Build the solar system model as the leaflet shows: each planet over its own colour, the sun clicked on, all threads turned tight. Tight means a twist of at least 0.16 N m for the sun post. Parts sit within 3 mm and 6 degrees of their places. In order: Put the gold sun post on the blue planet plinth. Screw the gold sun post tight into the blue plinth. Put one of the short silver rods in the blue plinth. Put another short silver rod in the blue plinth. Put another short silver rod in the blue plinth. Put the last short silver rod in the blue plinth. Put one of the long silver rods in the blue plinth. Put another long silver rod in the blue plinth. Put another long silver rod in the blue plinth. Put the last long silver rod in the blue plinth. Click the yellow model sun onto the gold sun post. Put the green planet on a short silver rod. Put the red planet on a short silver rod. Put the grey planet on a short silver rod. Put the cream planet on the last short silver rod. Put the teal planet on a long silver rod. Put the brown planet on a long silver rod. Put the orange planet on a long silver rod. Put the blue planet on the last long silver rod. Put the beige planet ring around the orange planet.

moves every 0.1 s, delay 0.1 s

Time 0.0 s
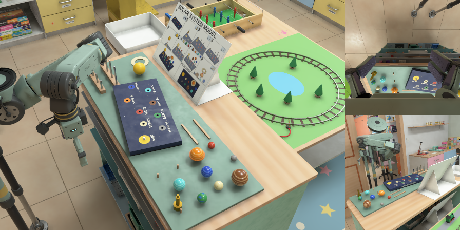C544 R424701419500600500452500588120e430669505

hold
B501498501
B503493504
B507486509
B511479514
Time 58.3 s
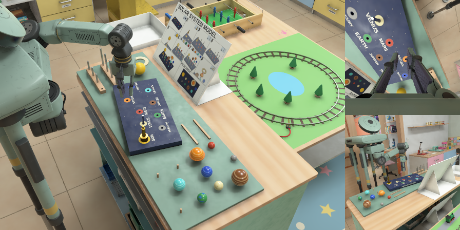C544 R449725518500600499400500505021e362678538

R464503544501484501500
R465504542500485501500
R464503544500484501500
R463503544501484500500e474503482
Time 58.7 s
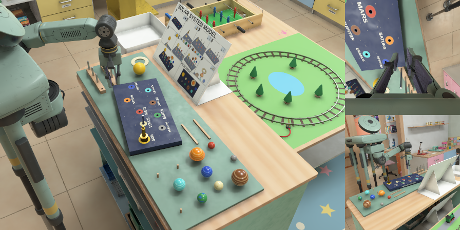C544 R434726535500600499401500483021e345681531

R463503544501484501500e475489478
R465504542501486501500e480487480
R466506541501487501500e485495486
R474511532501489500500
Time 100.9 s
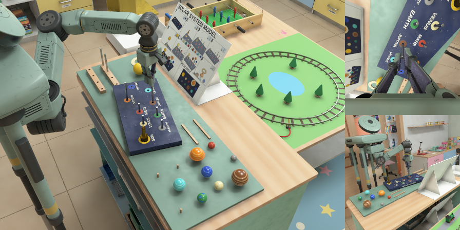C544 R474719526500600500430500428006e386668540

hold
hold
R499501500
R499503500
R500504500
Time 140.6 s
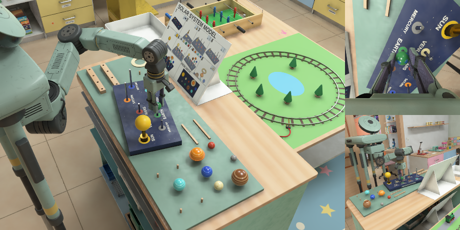C544 R481734505500600500430500428031e400685545

hold
hold
R500500500500500500513
hold
hold
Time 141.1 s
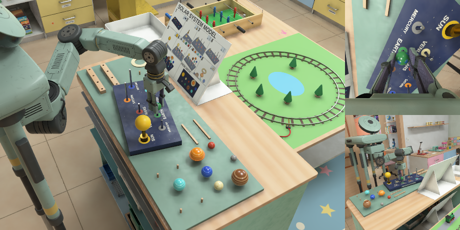C544 R481734505500600500430500428032e400685545

hold
hold
hold
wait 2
R500488500
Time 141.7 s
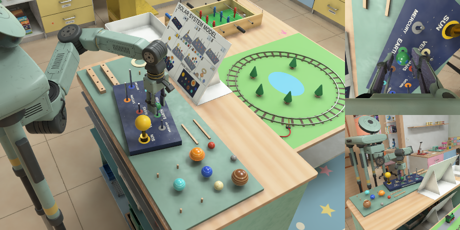C544 R481734505500600500430500428044e400685545

R501477499500500500496
R506473495
R513479490
R526491481
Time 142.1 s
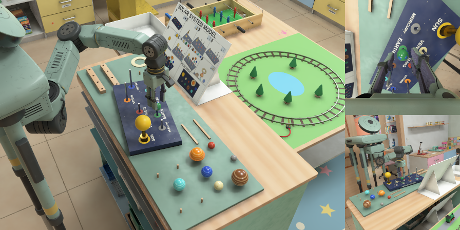C544 R482727504501600500430501428040e402681544

R536501474
R543509469e551501487
R544512468
R543514467
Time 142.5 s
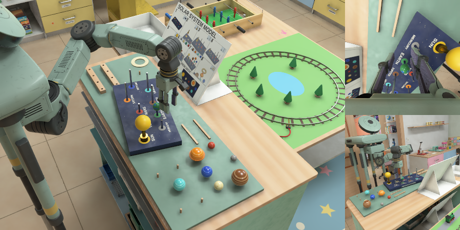C544 R495726495500600500430500428040e418678539

R543513468
R544513468
R545514468
R544516468
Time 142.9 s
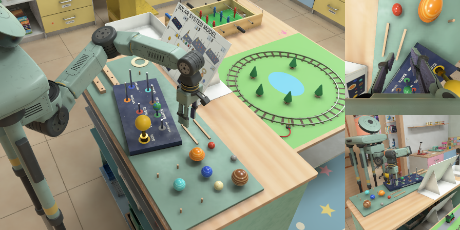C544 R516732480500600500430500428040e443680527

R540516470
R532518476
R522519484
R511513493
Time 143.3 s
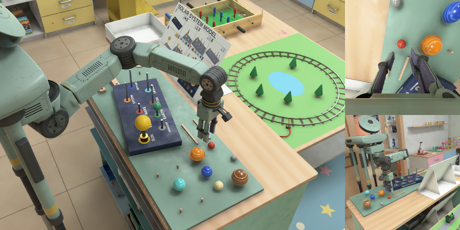C544 R529738469499600500430500428040e454683518

hold
hold
R500500501500500500500
hold
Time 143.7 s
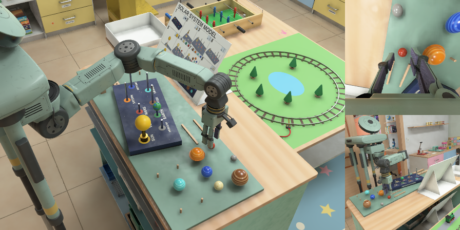C544 R532741467500600500430500428040e457685516

R500501500
hold
hold
R500508500
R500516499
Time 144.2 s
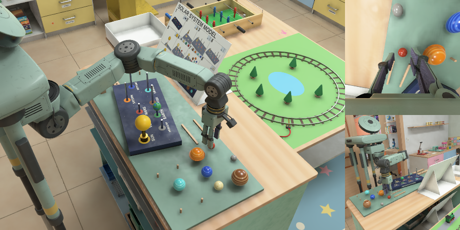C544 R532741467500600500430500428040e457685516

R499520500
R499519500
R500512500
hold
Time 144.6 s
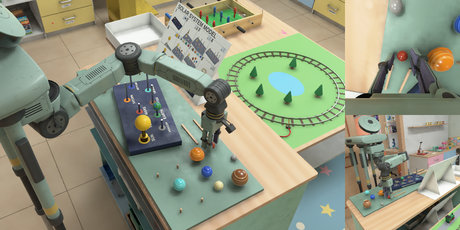C544 R532748467500600500430500428040e457688517

hold
R500499500500500500460
hold
R500500500
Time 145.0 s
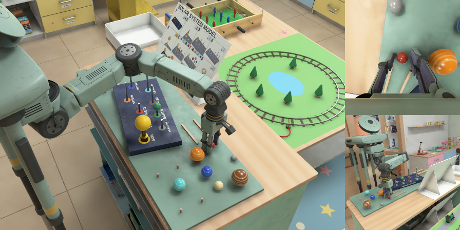C544 R532749467500600500430500428039e457689517

hold
hold
hold
hold
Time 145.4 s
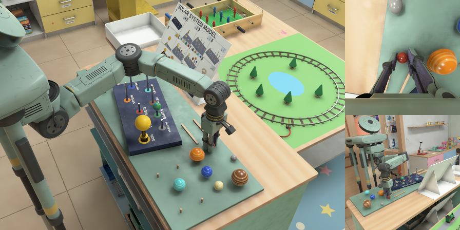C544 R532749467500600500430500428026e457689517

hold
hold
hold
R500487500
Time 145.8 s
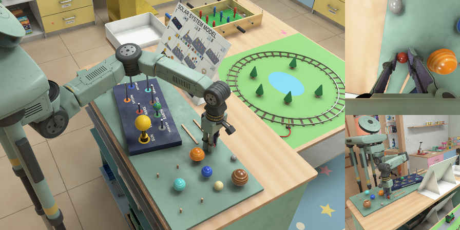C544 R532749467500600500430500428025e457689517

R499472501
R494461504
R486461508
R473469517
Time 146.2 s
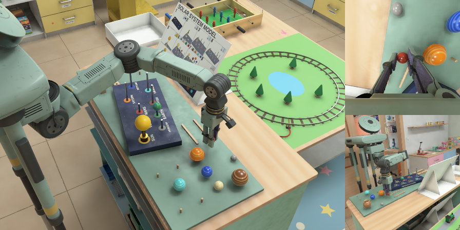C544 R531740468500600500430500428025e456684517

R460477525
R452484530
R451488530e455498531
R451491531
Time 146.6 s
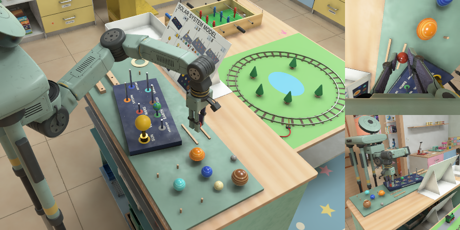C544 R517729477501600500430501428025e442678527

R451491531
R450491531
R450490531
R449491531
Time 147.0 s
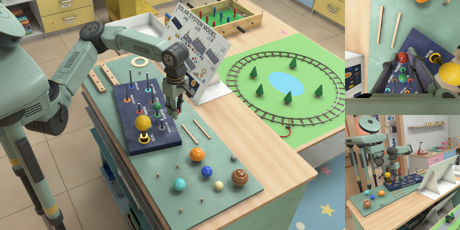C544 R496725489501600500430501428025e421678538

R451491531
R450492531e439498507
R453495529e439493501
R461505524e449501500
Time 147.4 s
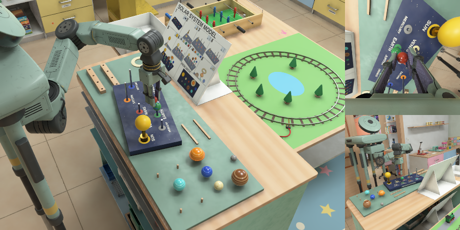C544 R476721502501600500430501428025e397678543

R471516519e464509500
R484523511
R492524505
R497515501
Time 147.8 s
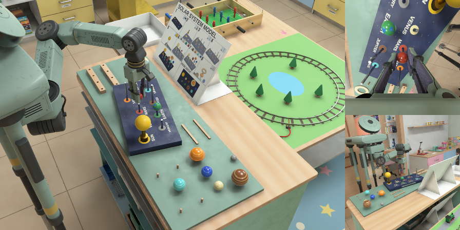C544 R463728510500600500430500428025e380682544

R499506500
hold
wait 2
R501500500
R501502500
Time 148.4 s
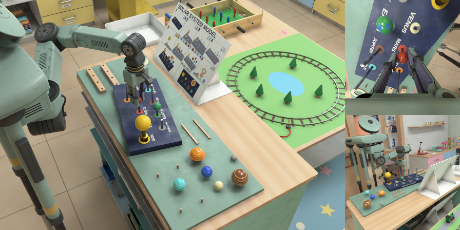C544 R462730510500600500430500428025e379682544

R501503500
R501504500
R500505500
R500505500
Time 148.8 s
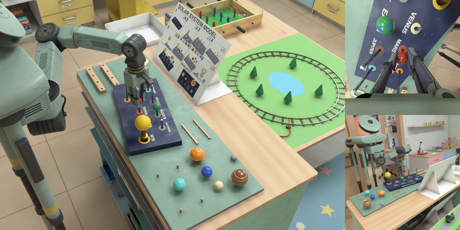C544 R463732510500600500430500428025e380683544

R500505500
R500505499
R500505499
R500505500
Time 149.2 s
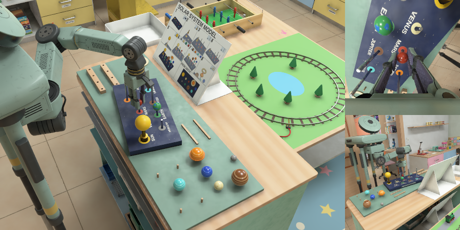C544 R462734510500600500430500428025e380684544

hold
R500502500
hold
hold
R500500500499500500512
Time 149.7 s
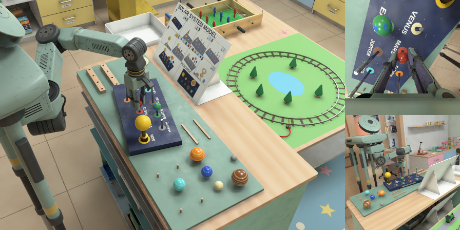C544 R463735510500600500430500428025e380684544

hold
R500500501500500500500
hold
R500500500
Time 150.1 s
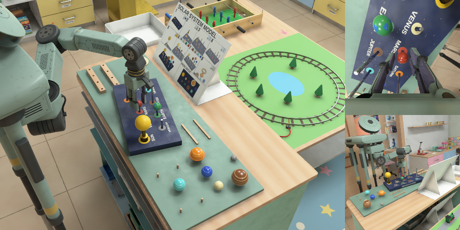C544 R463735510500600500430500428037e379685544

hold
hold
R500487500
R502473499
R509467494500498500500
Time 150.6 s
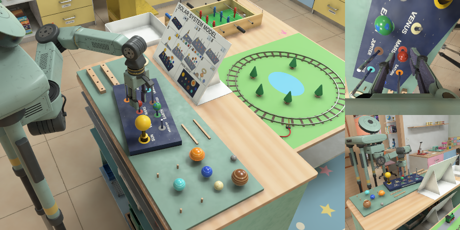C544 R463732510500600500430500428038e380684544

R518472488500496500500
R532485479500493500500
R543497472500491500500
R548506468500489500500
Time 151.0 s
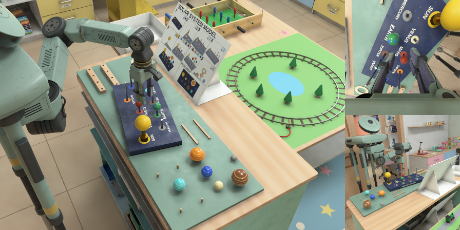C544 R472722504500600500436500424038e389676543

R548509468500489500500
R547510469500489499500
R548511469500489499500
R549511468500489499500
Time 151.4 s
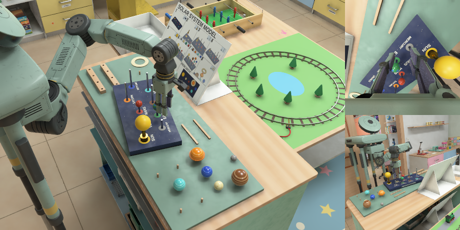C544 R494726489499600500450499413038e418671537

R549511468500489499500
R549511468500489499500
R549511469500489499500
R549511469500489499500
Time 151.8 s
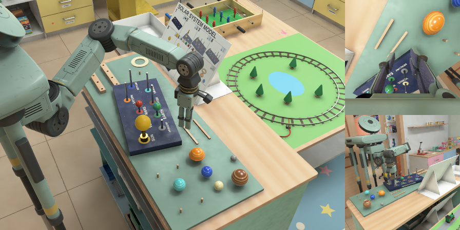C544 R514730476499600500464499407038e440671526

R549511468500489499500
R548511469500489499500
R548512469500489499500
R548513469501490498500
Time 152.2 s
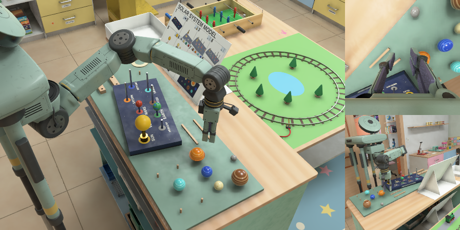C544 R532734465499600499477499403038e454673515

R547514470501490498500
R538518475500492499500
R527520483500493499500
R514514493
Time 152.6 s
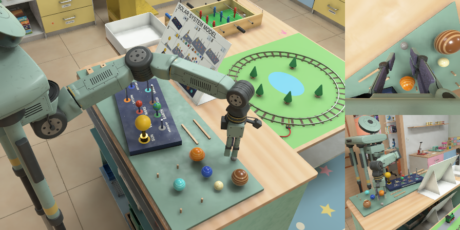C544 R549740453499600499490499401038e469679497

hold
hold
hold
hold
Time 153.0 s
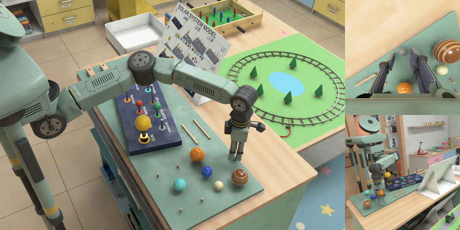C544 R551743452500600500492500400038e471682494

R500507500
R501514500
R501518501
R500516501
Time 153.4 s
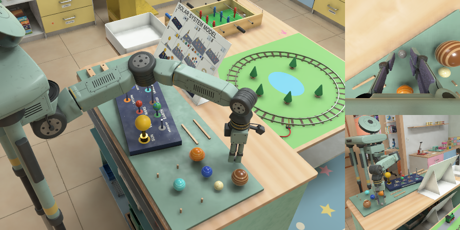C544 R551746452500600500492500400038e471683494

R500510500
R500504500
hold
R500500500500500500462
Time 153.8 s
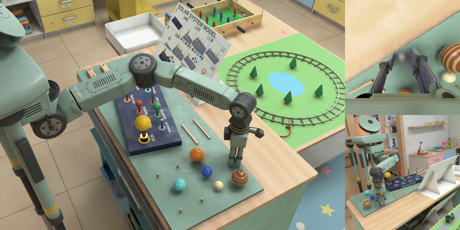C544 R551750452500600500492500400038e471685495

R500500500
hold
hold
hold
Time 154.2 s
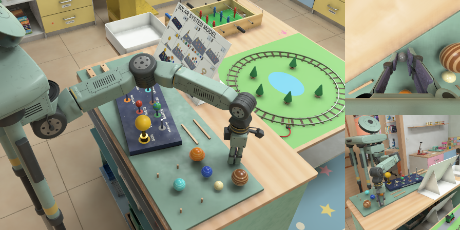C544 R551750452500600500492500400023e471685495

hold
hold
hold
hold
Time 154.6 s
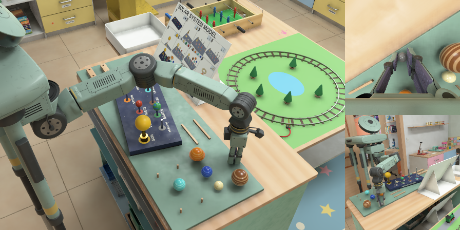C544 R551750452500600500492500400021e471685495

hold
R500487500
R499475500
R496467502
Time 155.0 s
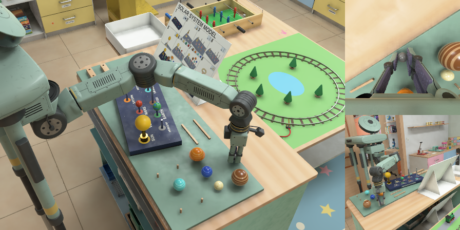C544 R551745452500600500492500400021e471683494

R490468506
R476474513
R463482520
R455488524
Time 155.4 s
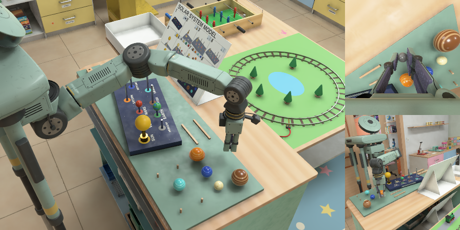C544 R542734457501600500492500400021e464675503

R452492525
R451495525e464498540
R451495525500499502500e464507539
R452495526e462504535
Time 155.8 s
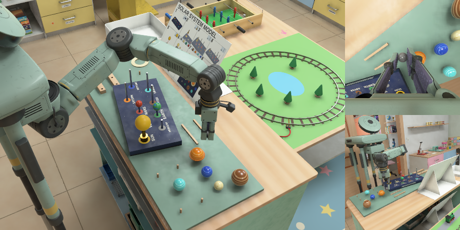C544 R524731466501600500492500400021e452672516

R451494526
R451494525
R452495526
R451496526
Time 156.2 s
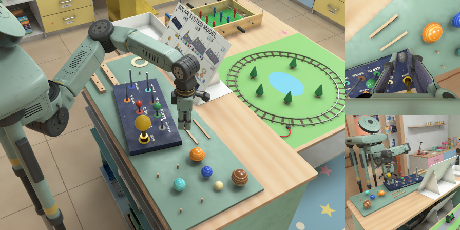C544 R505729477501600501493501400021e434672530

R453498525
R463504519
R476509512
R488508506
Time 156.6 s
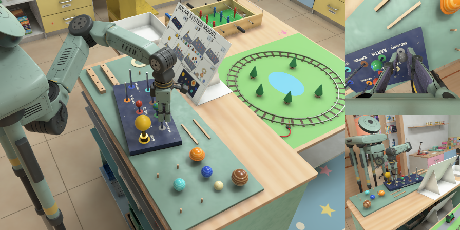C544 R487729486501600500493500400021e415671538

hold
hold
R500500500
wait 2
R500501500
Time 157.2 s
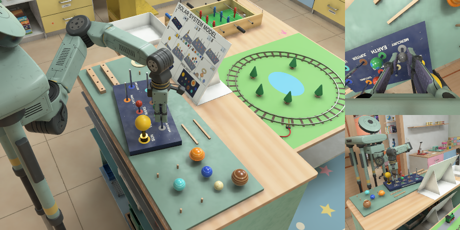C544 R486731487500600500493500400021e412672539

R500502501
R501503502
R501504501
R500505500
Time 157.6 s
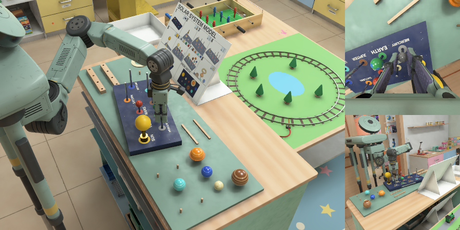C544 R486732487500600500493500400021e412673539

R500505500
R500505500
R500505500
R500505500
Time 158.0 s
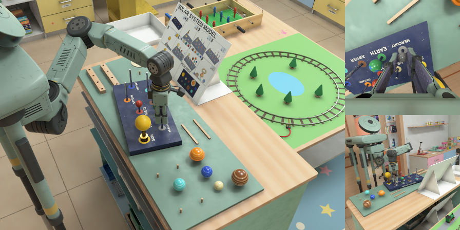C544 R486734487500600500493500400021e412674540

R500505500
R500504500
hold
hold
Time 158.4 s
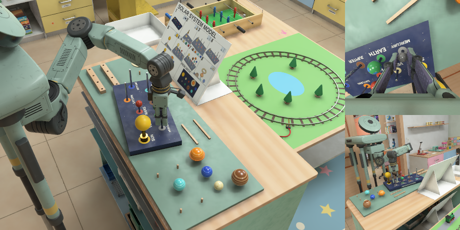C544 R486735487500600500493500400021e412674540

R500501500500500500512
hold
hold
hold
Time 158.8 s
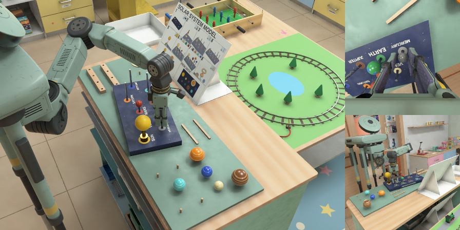C544 R486736487500600500493500400032e412675540

hold
hold
R500487500
R501476498500500500510
R508474489
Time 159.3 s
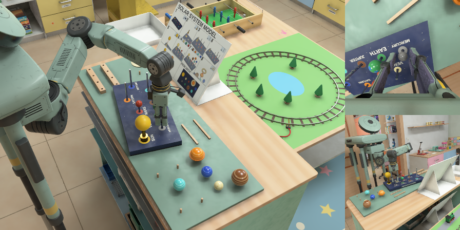C544 R486732487500600500493500400033e412674540

R516481478
R525492466500500500500e540497485
R532500457e553513484
R534506453e556515479
